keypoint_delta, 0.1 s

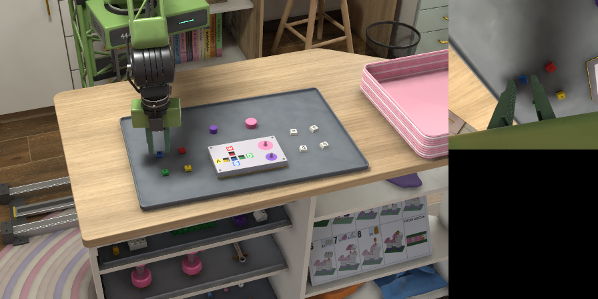R -159 981 1212, 0 100 0, 100 0 5, 28. Base. Camera 1004, 0 63 78, 100 0 0

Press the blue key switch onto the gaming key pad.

R499510500505500501495500501 B500500500
